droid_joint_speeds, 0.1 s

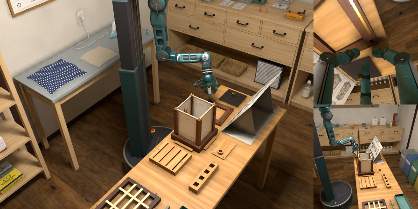R joints -3 -3 98 -36 -83 -91, 411 -33 90, 17 9 -98, -15 99 6, 28, tips 0 -22 152, 19 11 152, -19 11 152. Torso joints 841. Base. Camera 569 -1746 1407, -23 74 -63, 97 25 -5

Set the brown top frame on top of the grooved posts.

[-0.22, 0.24, -0.46, -0.18, 0.09, -0.59, 0.81, 0.000, 0.000, 0.000, 0.000, 0.000, 0.000, 0.000, 0.000, 0.000, 0.000, 0.000, 0.000, 0.00]
